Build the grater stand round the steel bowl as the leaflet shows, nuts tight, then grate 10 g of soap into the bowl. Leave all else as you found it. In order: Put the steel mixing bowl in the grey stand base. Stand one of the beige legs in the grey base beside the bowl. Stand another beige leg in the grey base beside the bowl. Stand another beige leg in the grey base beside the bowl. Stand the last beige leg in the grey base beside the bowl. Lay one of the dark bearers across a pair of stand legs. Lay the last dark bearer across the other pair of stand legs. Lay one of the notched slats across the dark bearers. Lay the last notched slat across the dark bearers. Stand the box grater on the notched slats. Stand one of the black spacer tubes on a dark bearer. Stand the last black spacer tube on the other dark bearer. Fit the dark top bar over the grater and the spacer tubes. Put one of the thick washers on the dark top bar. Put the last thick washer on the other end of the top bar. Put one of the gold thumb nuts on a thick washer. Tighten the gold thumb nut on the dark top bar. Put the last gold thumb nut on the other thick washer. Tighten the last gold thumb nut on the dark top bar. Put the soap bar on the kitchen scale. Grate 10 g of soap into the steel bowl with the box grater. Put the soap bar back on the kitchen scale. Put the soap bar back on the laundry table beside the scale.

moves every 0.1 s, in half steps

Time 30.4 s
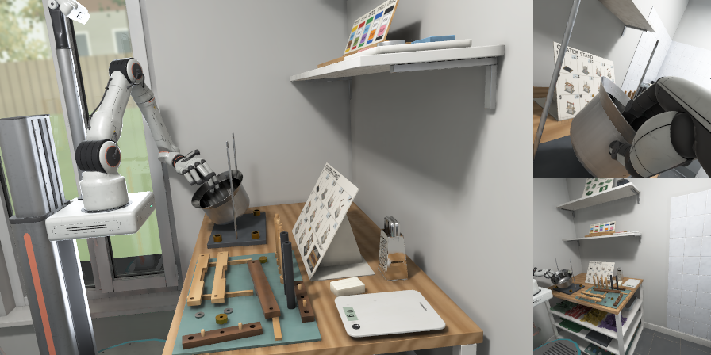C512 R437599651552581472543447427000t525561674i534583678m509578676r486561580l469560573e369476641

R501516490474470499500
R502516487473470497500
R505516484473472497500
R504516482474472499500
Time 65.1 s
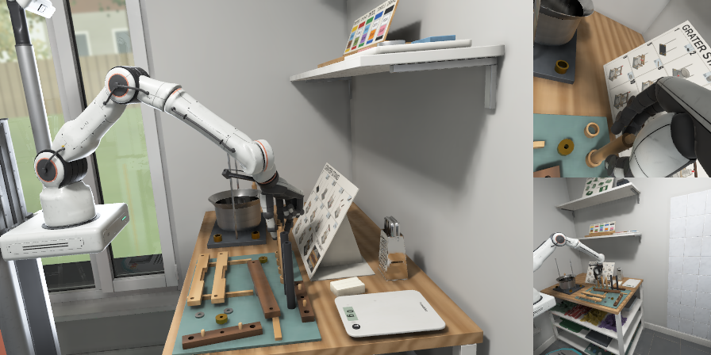C512 R502610545499600499549501587033t521540676i534594678m509594678r486557594l470556584e405491536

Ri500494500m500495500
Rt500504500m500495500
Rt500504500i500494500m500495500
Rt500504500i500494500m500495500
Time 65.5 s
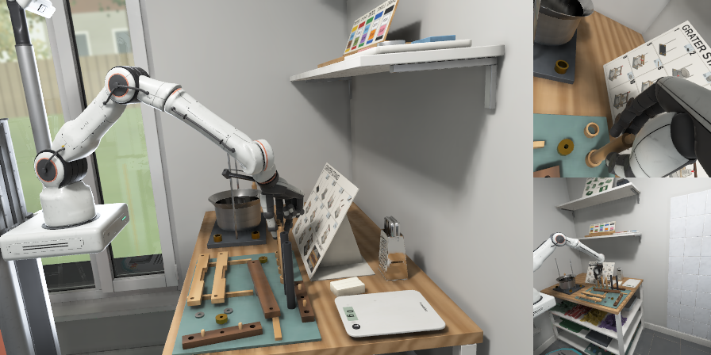C512 R502610545499600499549501587022t522544676i534587678m509588678r486557594l470556585e405491536

Rt500504500i500494500m500495500
Rt500504500i500494500m500495500
Rt500499500i500499500m500495500
Rt500506498i499496498m500497498
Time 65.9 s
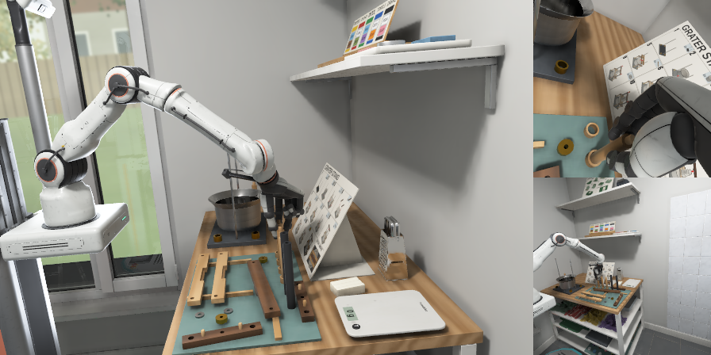C512 R502610545500600499549501587015t521546677i534581679m509583679r486557594l470556585e405491536

Rt502520494i498490496m499492496r500501497l500500497
Rt503527491i497487496m499490495r500500496l501501496
Rr500500496
Rt502524492i497486495m500489495r500500496l501501496
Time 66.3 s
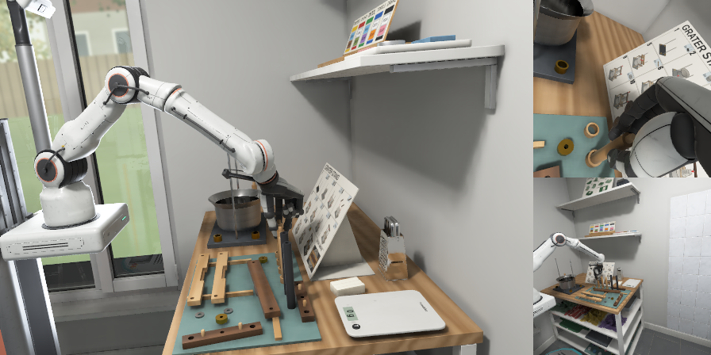C512 R502610545499600499549501587011t522549676i534581679m508582677r486557590l470556581e405491536

Rr500500496
Rt503525491r500501496l501501497
Rr500501496l500501497
hold
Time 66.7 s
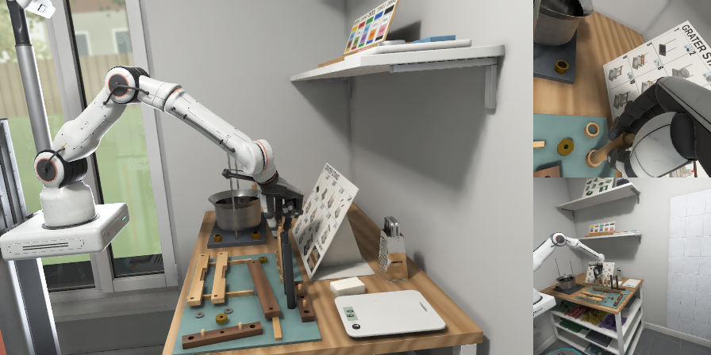C512 R502610545499600499549501587010t521549676i534580678m509582677r486558585l470558576e405491536

R498496501r499501496l500501497
R498484501
R498468501r500501497l500501497
R497452502
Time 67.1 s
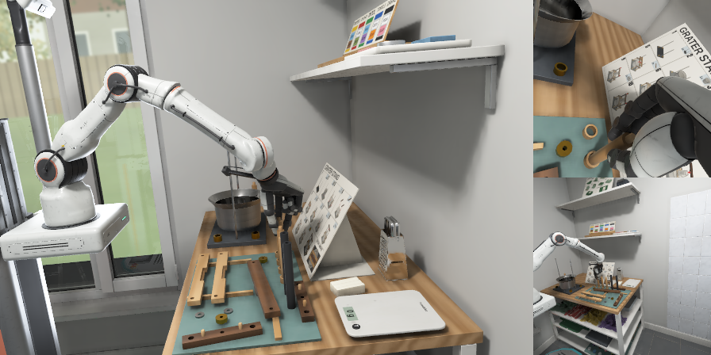C512 R502607546500600499550501587010t521549676i534580678m509582677r486559581l469559573e404490537

R491448512r500502499
R476458543503500498500
R459480574507498496500
R450490590507498496500t503526490i496485494r499501499
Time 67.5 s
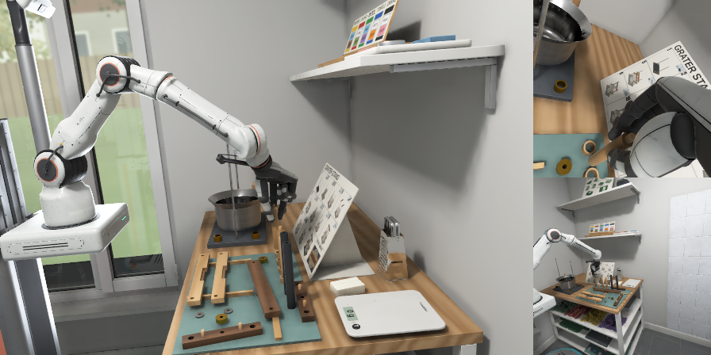C512 R497599554501600502549498587010t521549676i534580678m509582677r486560580l469559572e398483541

R449492593507498496500t503528490m499487494
R449494593510498497500t504531488i496483493m499486493
R447494594510498497500t505534486i496481492m499485492
R447492594511498496500
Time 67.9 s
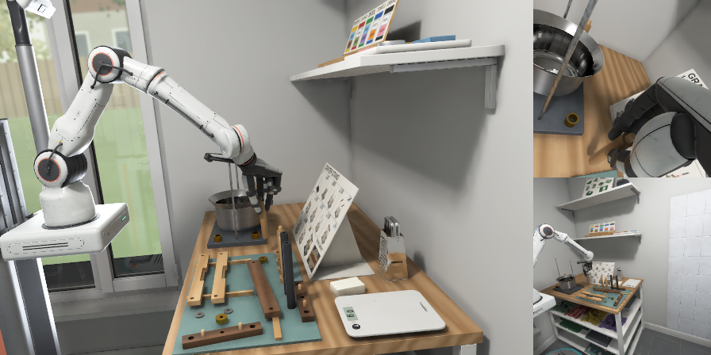C512 R487598575504600507548491587010t521550676i534580678m509581677r485561579l469559572e390475548

R450492590513500495500m499485493
R454496581515500494500
R461502565515500494500
R478514538
